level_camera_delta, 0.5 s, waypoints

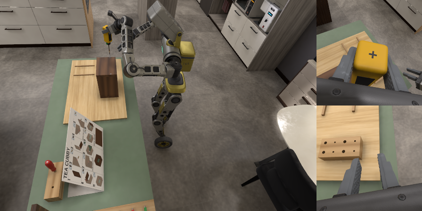R -251 1027 1481, -69 67 -27, -36 0 93, 29. L -278 685 1186, -71 56 42, 51 0 86, 42. Base. Camera 2019, 8 77 63, 99 -11 0

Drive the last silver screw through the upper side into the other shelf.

R500500500 L500513500500500500490
